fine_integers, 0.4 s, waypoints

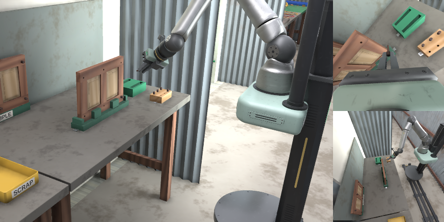R 615 71 188, 72 -10 -69, -48 -78 -40, 10. Base. Camera -182 1504 690, 39 -83 -39, -89 -44 6
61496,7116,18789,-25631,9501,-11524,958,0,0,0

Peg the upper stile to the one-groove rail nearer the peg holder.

63136,10579,21051,-26579,1297,-16317,0,-1,18,0
